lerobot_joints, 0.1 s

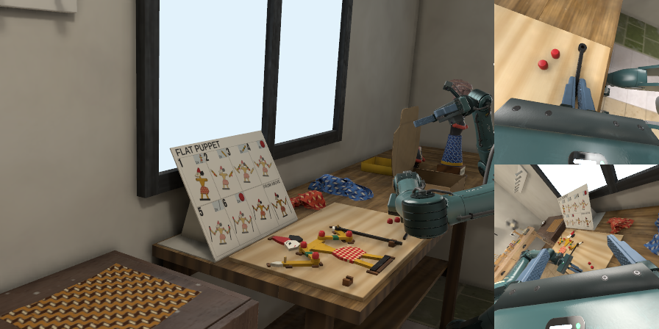R joints 29 63 25 141 -80 73 40, 348 -213 319, 68 67 -29, 55 -73 -40, 110. L joints 78 46 -89 125 -89 47 -18, 341 4 29, -3 -68 -73, -100 5 0, 7. Torso joints 245. Base. Camera 194 1544 514, 39 -89 -22, -91 -41 4
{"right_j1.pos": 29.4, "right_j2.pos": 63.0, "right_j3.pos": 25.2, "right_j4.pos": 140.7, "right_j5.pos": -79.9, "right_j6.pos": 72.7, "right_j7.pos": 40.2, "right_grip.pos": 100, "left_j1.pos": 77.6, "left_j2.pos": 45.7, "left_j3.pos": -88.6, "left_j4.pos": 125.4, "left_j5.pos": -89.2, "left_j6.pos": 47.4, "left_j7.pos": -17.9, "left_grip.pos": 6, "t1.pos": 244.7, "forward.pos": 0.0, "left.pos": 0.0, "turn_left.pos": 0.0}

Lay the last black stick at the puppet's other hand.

{"right_j1.pos": 29.4, "right_j2.pos": 63.0, "right_j3.pos": 25.3, "right_j4.pos": 140.7, "right_j5.pos": -79.9, "right_j6.pos": 72.7, "right_j7.pos": 40.2, "right_grip.pos": 100, "left_j1.pos": 78.8, "left_j2.pos": 46.2, "left_j3.pos": -87.4, "left_j4.pos": 125.9, "left_j5.pos": -87.4, "left_j6.pos": 48.6, "left_j7.pos": -17.8, "left_grip.pos": 0, "t1.pos": 244.8, "forward.pos": -0.1, "left.pos": 0.1, "turn_left.pos": 0.0}
